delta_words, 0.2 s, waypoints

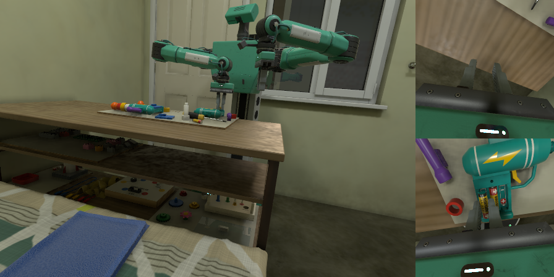R 72 101 1157, 0 100 -1, -96 0 29, 13. L 200 -9 871, 0 100 1, 2 -1 100, 30. Camera 921, 2 23 97, 100 -8 0

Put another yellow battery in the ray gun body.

R down 5 away 1 tipaway 0 close 4 L right 0
